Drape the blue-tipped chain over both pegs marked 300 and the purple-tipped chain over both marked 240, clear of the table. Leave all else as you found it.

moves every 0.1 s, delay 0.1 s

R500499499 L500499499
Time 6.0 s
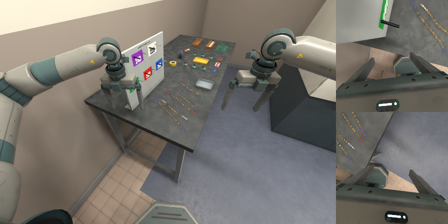C547 R577599347500600500600500493128e642543294 L448607359500600500600500493128e373557324

B500498503
B500491512
B500482526
B500472539
B500464549
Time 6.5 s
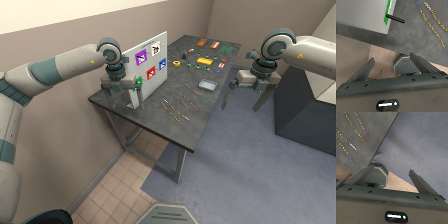C547 R577598347500600500600500493128e643543293 L449608359500600500600500493128e374557324

B500457559
B501451568
B502447574
B502444578
B502443580
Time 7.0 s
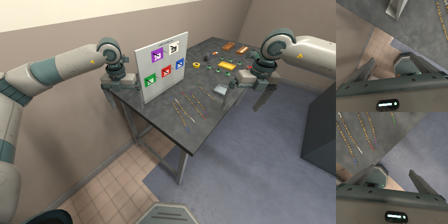C547 R577599347500600500600500493128e642543294 L449607359500600500600500493128e373557324

B502443580
B502445577
B502448573
B502453566
B501460556
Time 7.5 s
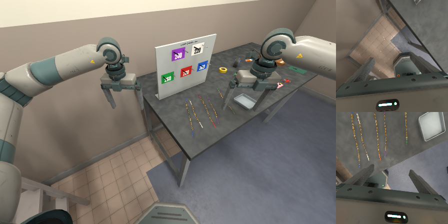C547 R577599347500600500600500493128e642543294 L448607359500600500600500493128e373557324

B500468545
B500476534
B500485522
hold
hold
